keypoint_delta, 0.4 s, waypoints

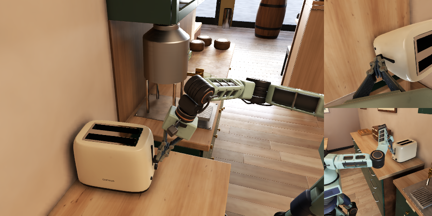R 1 587 666, -38 92 5, -91 -39 17, 0. Camera 711, 0 51 86, 100 -1 0

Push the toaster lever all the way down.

R498519501502501500502501500
